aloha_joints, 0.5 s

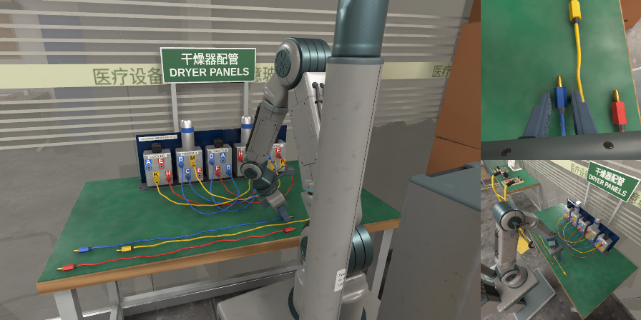R joints 2 20 4 134 -49 42 141, 401 -103 17, -6 -49 -87, -99 13 -1, 24. Torso joints 434. Camera -305 373 535, 85 -38 -36, -41 -91 1
[0.037, 0.352, 0.063, 2.336, -0.862, 0.740, 2.465, 0.21, 0.434]

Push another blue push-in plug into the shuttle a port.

[0.037, 0.352, 0.063, 2.336, -0.862, 0.740, 2.465, 0.00, 0.434]
